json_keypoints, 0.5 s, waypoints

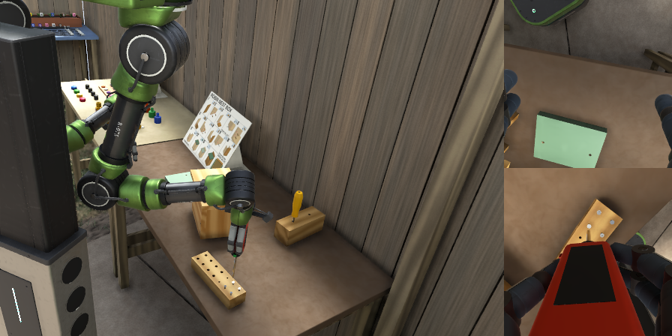R 202 -408 1044, 0 0 -100, -98 -17 0, 35, tips 0 -26 144, 12 26 146, -12 26 146. L 485 178 1045, -10 -9 -99, 53 84 -13, 125, tips 0 72 146, 12 -70 147, -12 -70 147. Base. Camera -647 -692 1781, 84 27 -48, 36 -93 11
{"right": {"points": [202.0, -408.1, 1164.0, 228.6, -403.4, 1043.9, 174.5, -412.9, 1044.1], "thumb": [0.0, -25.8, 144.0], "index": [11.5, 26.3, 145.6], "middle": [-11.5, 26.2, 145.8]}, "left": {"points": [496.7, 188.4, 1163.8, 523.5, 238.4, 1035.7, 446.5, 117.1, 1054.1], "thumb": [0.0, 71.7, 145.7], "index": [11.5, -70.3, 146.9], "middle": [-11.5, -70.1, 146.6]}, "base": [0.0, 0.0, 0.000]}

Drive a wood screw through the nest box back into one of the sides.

{"right": {"points": [201.2, -410.4, 1156.2, 220.4, -407.1, 1036.1, 181.1, -414.0, 1036.3], "thumb": [0.0, 14.2, 122.0], "index": [11.5, -8.7, 130.6], "middle": [-11.5, -7.7, 130.8]}, "left": {"points": [496.4, 188.0, 1164.1, 523.2, 238.1, 1036.0, 446.3, 116.9, 1054.2], "thumb": [0.0, 70.8, 145.7], "index": [11.5, -70.2, 147.0], "middle": [-11.5, -70.2, 147.3]}, "base": [0.2, -0.3, 0.000]}
